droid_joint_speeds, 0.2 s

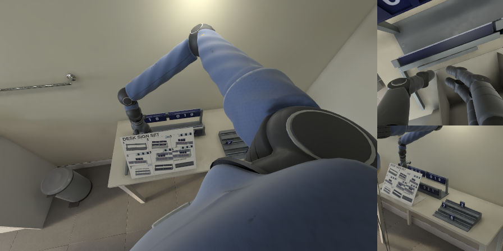R joints 86 33 -119 99 -61 -8 -61, 708 -186 120, -2 -1 -100, -82 -58 2, 24, tips 0 -24 177, 15 23 178, -15 23 178. Torso joints 885. Base. Head -41 52. Camera 115 -55 953, 46 -40 -79, -65 -76 0

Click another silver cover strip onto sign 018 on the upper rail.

[-0.12, -0.42, -0.06, -0.39, 0.12, 0.04, -0.75, 0.84, 0.000, 0.000, 0.000, 0.000, 0.000, 0.000, 0.000, 0.000, 0.000, -0.001, 0.000, 0.000, 0.00, 0.00, 0.00]
